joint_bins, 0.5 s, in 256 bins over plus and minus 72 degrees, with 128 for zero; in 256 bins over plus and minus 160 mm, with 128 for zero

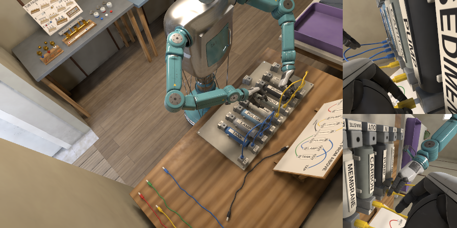R joints 72 54 -89 112 52 -19 -44, 521 -121 167, 78 13 -61, -16 99 1, 18, tips 15 24 124, 15 70 125, 7 44 74. L joints 68 33 -97 80 61 4 -60, 602 59 91, 85 -20 -48, 19 98 -7, 2, tips 14 -35 124, 16 -59 126, 6 -45 62. Torso joints 358. Base. Camera 678 -722 1147, -45 22 -87, 71 68 -20

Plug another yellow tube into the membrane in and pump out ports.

128 128 128 128 128 128 128 48 128 128 128 128 128 128 128 128 128 128 128 129 129 128 127 128 6 125 142 132 126 114 134 128 128 128 128 128 128 128
